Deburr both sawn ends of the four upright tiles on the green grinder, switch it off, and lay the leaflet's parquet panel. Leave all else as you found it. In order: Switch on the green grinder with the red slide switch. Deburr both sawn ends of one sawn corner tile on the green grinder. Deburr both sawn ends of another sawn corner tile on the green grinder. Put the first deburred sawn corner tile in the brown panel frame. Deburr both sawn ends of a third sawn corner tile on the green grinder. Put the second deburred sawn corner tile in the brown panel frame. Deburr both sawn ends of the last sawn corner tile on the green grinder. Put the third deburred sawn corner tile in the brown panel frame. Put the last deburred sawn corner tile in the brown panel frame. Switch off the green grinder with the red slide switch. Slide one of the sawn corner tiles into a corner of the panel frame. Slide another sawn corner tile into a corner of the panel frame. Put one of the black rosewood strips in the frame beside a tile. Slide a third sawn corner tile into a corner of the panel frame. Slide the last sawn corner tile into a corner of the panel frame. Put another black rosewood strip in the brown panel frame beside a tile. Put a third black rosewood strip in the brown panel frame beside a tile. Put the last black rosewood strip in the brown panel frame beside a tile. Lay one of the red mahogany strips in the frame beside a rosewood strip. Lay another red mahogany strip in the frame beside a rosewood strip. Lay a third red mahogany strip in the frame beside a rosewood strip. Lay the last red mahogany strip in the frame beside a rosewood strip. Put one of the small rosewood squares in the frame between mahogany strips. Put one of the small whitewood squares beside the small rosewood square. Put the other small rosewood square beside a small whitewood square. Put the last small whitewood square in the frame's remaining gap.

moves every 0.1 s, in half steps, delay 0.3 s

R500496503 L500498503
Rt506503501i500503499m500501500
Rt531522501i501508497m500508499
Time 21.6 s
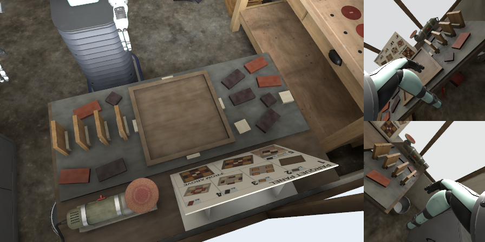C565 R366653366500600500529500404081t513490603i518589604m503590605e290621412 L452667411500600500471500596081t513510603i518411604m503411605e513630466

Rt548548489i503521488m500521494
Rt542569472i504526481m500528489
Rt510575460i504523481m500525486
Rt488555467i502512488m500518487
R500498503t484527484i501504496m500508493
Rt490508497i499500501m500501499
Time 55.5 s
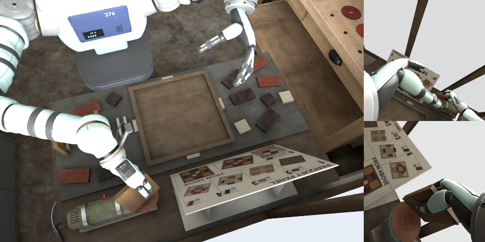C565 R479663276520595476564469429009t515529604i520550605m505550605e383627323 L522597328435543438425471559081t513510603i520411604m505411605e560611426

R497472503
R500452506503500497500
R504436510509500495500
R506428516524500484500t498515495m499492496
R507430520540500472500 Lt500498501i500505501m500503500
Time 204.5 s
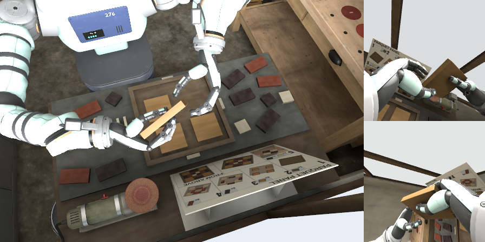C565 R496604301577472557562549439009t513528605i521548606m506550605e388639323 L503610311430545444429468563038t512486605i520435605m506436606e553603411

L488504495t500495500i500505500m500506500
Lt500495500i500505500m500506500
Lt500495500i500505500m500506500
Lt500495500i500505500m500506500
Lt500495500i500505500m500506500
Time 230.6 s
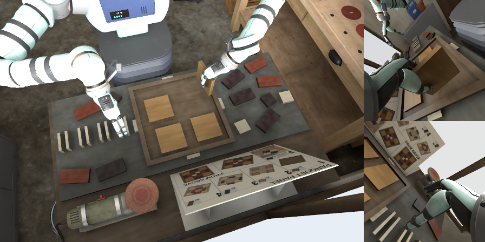C565 R455670328500600500542499409081t513489603i520589604m505589606e370639353 L530688377495600500589505545009t512473605i520452605m505452607e585629449

L501528501497518500500t501486496i499506498m500507497
L501526501499518499500t500495499i500502499m500502499
L499522501500514500500t500501500i500499500m500499500
L499512501500508500500t500501500i500499500m500499500
Lt500501500i500498500m500498500
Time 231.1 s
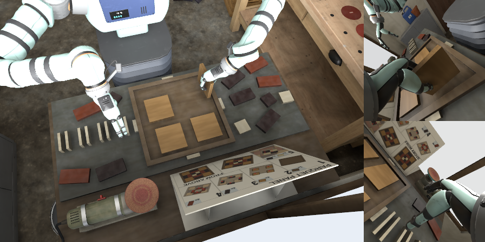C565 R455670328500600500542499409081t513489603i520589604m505589606e370639353 L530693377494600499593506535009t512473605i520452605m505452607e585633447

Lt500502500i500498500m500498500
Lt500505499i500494500m499493499
L498496504t501508499i500491500m500490499
L497490505500500497500t501505499
L495472515499500496500t501502500m501496499
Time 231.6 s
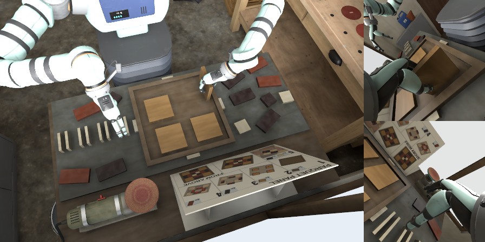C565 R455670329500600500542499409081t513489603i520589604m505589606e370639353 L530697377494600499596506529015t512476605i520449605m505449607e585635445

L493456522500500494500
L491452526502500493500t500499500
L489458523502500493500
L482476510503500489500
L472492496507500481500
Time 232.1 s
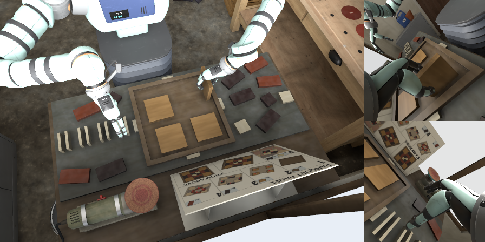C565 R455670328500600500542499409081t513489603i520589604m505589606e370639353 L530692380497600499596503529029t513482605i520441605m505440605e585632448

L460504488508500476500
L450512486509500474500
L447520489509500471500
L450524489507500469500
L455530489507500469500
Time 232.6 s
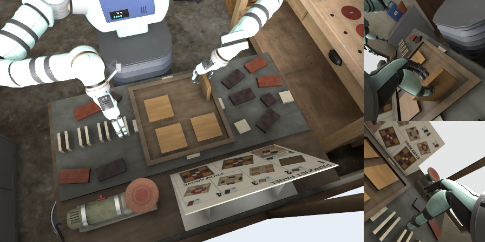C565 R455670328500600500542499409081t513489603i520589604m505589606e370639353 L524687381512599504595488529028t513481604i520440605m505440605e584629442

L459536491507500472500e454504415
L466538492507500472500
L476538494507500472500
L482532498505500479500
L486524499502500485500
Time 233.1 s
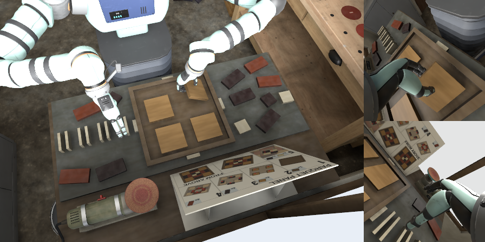C565 R455670328500600500542499409081t513489603i520589604m505589606e370639353 L513695378539591512587459526028t513481604i520440605m505440605e574631418

L487512498500500492500
L483502499500500497500i499501500
L483492499
L487482498
L490456498
